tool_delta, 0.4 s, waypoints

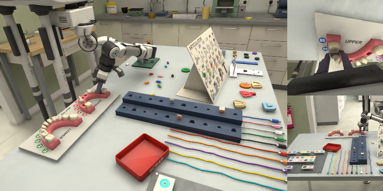R -254 475 869, -40 92 1, -1 1 -100, 34. Base. Camera 531, -3 52 86, 100 5 0

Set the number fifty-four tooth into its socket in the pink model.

R496504461500504502505 B500500500
